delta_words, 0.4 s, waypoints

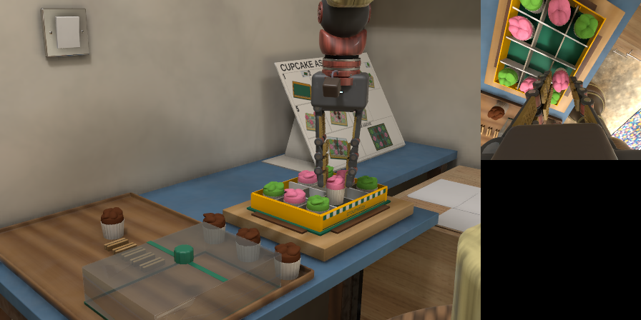R 169 283 888, 0 100 -1, 95 0 -31, 32. Camera 393, 0 28 96, 100 0 0

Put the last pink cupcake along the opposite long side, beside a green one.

R down 24 away 1 tipaway 0 close 3
